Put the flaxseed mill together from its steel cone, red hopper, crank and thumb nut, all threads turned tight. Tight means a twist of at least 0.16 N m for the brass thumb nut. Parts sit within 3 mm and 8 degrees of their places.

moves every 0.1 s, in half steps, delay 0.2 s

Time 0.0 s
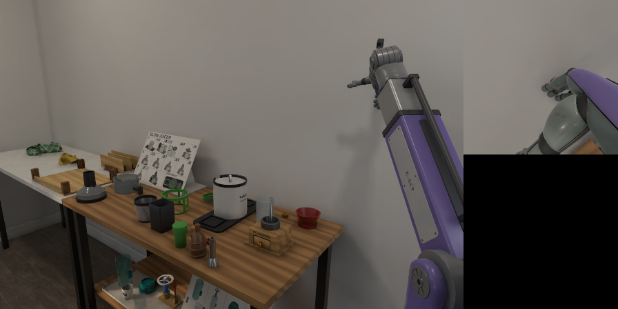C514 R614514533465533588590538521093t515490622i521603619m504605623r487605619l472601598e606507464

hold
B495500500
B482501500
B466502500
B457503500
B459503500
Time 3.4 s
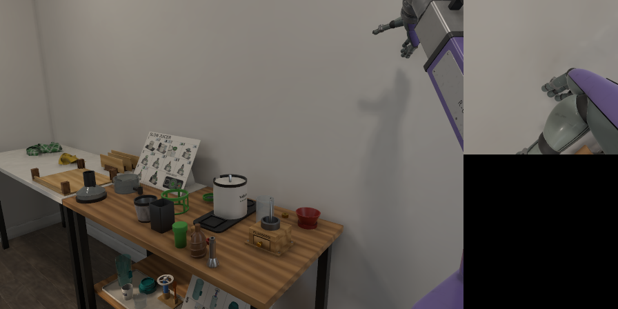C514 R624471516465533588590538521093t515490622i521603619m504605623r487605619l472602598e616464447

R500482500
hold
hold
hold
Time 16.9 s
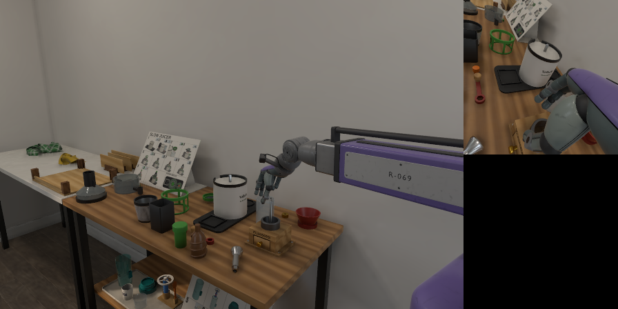C514 R523596501475597500478495597044t515517622i523576623m506575623r491532578l481532571e558549454

R479518479501466478500m500501500
R480516477505466480500
R480518477508466482500i500501500
R480518477512468484500
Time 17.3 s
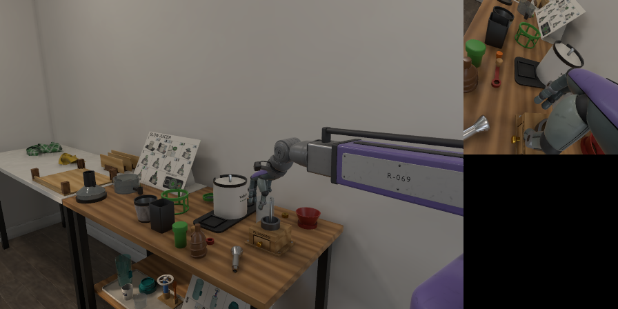C514 R519600497492600496455499589040t515520622i523574623m506576623r491532578l481532571e553550455

R480518477516468485500
R482518476519468487500
R482518476519466487500
R482518476519466487500
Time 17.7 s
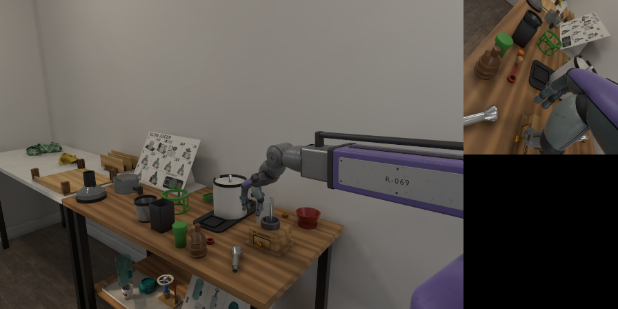C514 R515605493504600506435498576040t515520622i523575623m506576623r491532578l481532571e549553451

R482520476518468489500
R482520476518468489500
R484520477518466489500
R483518475519466487500
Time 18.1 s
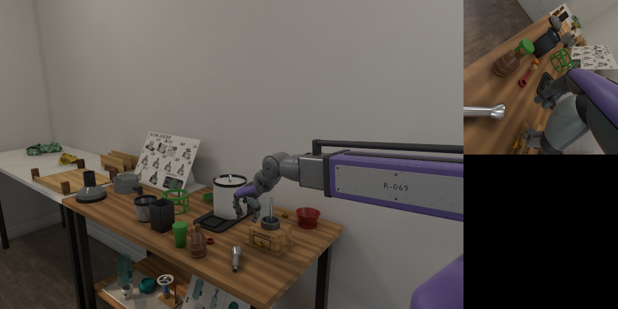C514 R511609488510597521419495558040t515520622i523575623m506576623r491532578l481532571e547558445

R485518475519468487500
R484520477518468489500
R484520477518468489500
R484520477519468487500
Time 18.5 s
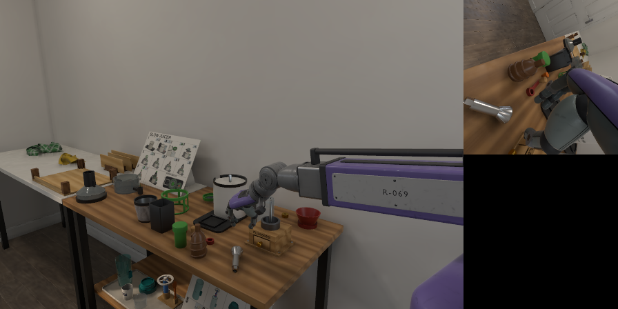C514 R507613484512592537407497537040t515520622i523575623m506576623r491532578l481532571e545562440

R484526477517468488500
R485538480516470490500
R492550485512478493500
R497556492506490496500
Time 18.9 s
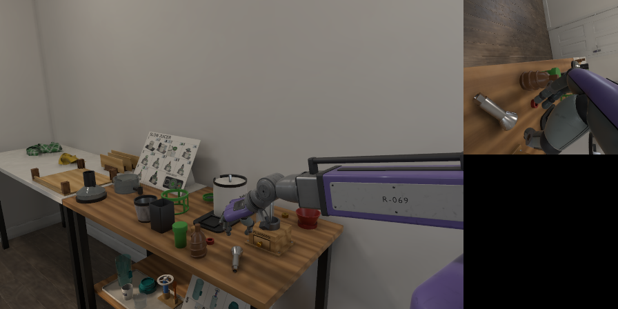C514 R503618480510585552401502514040t515520622i523575623m506576623r491532578l481532571e544568436

R501544498
R500522500
hold
R503498499
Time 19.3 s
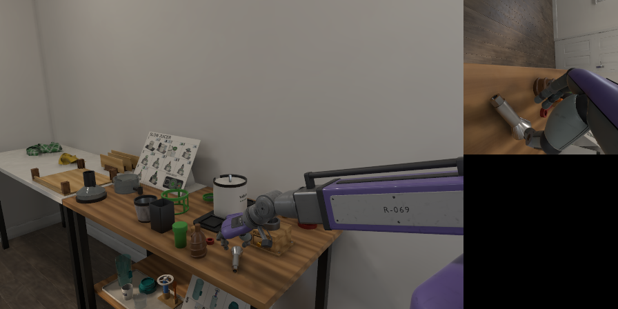C514 R502628479508582556400505508040t515520622i523575623m506576623r491532578l481532571e543576435

hold
R502502501
R504522506497500505500
R506542511496500509500
R507548514495500506500
